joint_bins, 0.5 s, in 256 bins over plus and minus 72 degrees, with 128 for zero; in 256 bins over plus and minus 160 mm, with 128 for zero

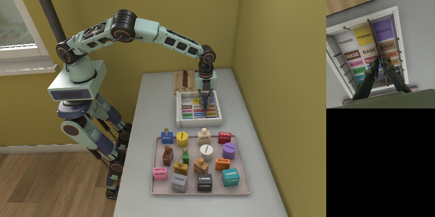R joints 26 63 33 68 -36 58 -79, 652 -97 867, 0 -1 -100, 100 0 0, 14. Torso joints 396. Base. Camera 548 -939 1589, -10 75 -65, 99 4 -10

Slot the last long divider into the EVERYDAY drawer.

125 121 131 128 130 135 131 26 128 128 128 128
